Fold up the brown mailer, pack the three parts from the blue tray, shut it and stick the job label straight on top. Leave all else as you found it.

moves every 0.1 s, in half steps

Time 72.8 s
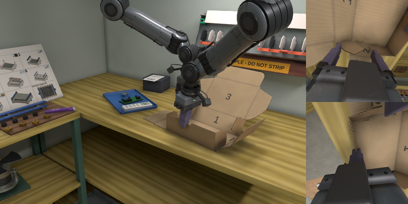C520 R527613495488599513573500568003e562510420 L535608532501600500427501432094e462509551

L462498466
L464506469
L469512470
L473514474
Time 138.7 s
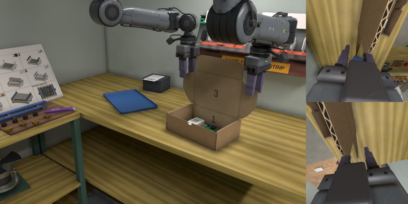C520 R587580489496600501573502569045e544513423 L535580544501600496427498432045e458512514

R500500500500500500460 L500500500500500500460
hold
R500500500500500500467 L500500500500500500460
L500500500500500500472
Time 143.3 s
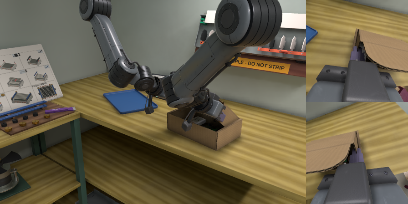C520 R558599477560556556567503426002e541510390 L522599516560557556570496429002e448510519

R494526494517500482500 L494526494518500483500e542502414
R496516495510500490523 L494518494511498488523e539498435
R496508498505500496500
R498504499
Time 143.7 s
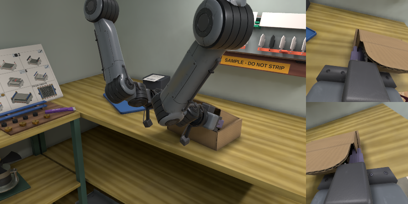C520 R557603476566544561567503426002e533512397 L521603515565544561570496428002e455510505

hold
hold
hold
L500500500
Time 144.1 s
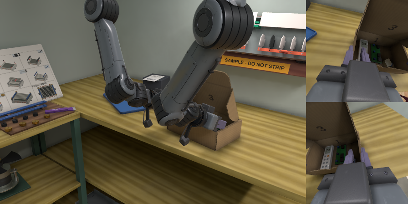C520 R557603477565545561567503426025e533512397 L521603515565545562570496429025e456510505

hold
hold
R499494497495500504500 L498496499497502505500
R497486494489498508514 L493490501493502512500
R489472487480496512500 L482482508487504520500
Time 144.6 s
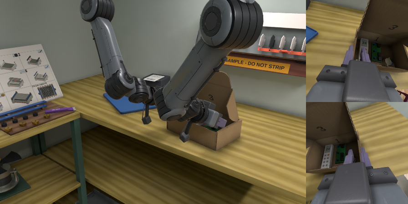C520 R556601475563551559568501426025e536511393 L520601515562551559570498428025e451510510

R480458482474494515536 L474478515481504524524
R472448480473490513500 L463482530477504526500
R467442480474484506540e537474452 L459490542473502524540
R471444487477476501533 L464498551471502521540
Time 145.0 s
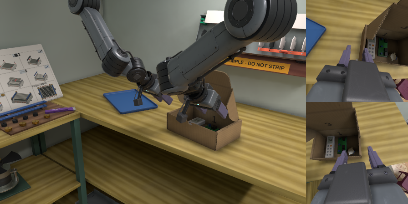C520 R551591471554566552573493432065e545506381 L512598521553570548568499427039e436505530

R479450493481472497529 L474506552468502517540
R481454497483470493500 L484510546468502517540
R481452501483468493500 L491512538468504517527
R482450513484468496500 L505516521469504520500
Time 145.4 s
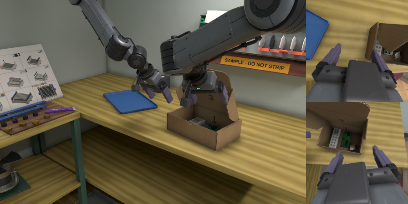C520 R545578471543573554588481456094e551501374 L508601532541587526567490427094e430497551

R484448525484468496500 L516518504472504523500
R483446532484468496500e525500509 L521518495474504523500
R481446535484468496500e523504517 L518516492479502518500
R482446538483468498500e517506523 L514510496487502511500
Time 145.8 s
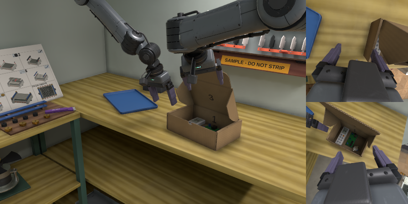C520 R542568477533578554594475478094e557501375 L512604531529595511568488427094e433496557

R482448538481468497500e512510529 L505504496492502507500
R484454542481468497500e509516539 L502502496
R489462542481470497500e510520549
R500474543480472494500
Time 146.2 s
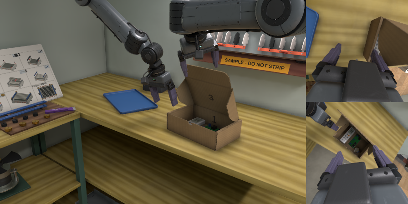C520 R539557487522585547595471509094e559504384 L513604531526596507567487427094e434496557

R506488548479472493500
R509496550476472494500
R513498548476472494500
R511498547476472494500
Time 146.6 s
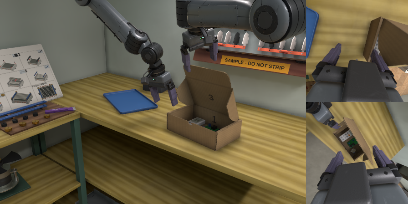C520 R541556498517592535589470535094e562508398 L513604531526596507567487427094e434496557

R511500547476474494500 L500500500
R511504547478474495500
R511512542478474495500
R508536532476476498500
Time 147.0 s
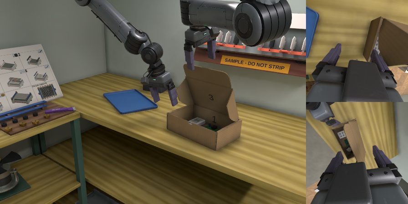C520 R543558507515596522578475557094e557511410 L513604531526596507567487427094e434496557

R508558523476480503500
R502560510481484506500
R503546504487490502500
R503524499493496501500
